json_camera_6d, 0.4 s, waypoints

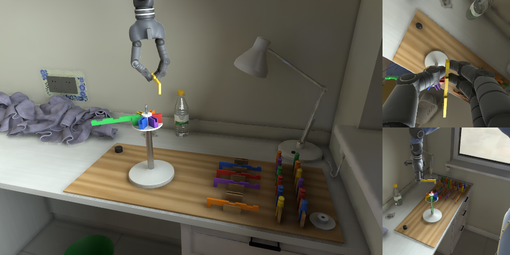R -131 -176 907, 6 89 45, 96 -18 23, 0, tips 0 -11 175, 15 11 178, -15 11 178. Base. Camera 558, -1 -91 -41
{"arm": {"position": [-0.131, -0.176, 0.907], "rotation": [-0.284, -0.415, 0.864, 0.957, -0.176, 0.230], "gripper": 0.000, "thumb": [0.000, -0.011, 0.175], "index": [0.015, 0.011, 0.178], "middle": [-0.015, 0.011, 0.178]}, "base": [0.000, 0.000, 0.000]}

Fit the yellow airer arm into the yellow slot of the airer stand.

{"arm": {"position": [-0.229, -0.154, 0.930], "rotation": [-0.640, -0.315, 0.701, 0.766, -0.332, 0.551], "gripper": 0.000, "thumb": [0.000, 0.015, 0.161], "index": [0.015, -0.013, 0.166], "middle": [-0.015, -0.011, 0.167]}, "base": [0.000, 0.000, 0.000]}
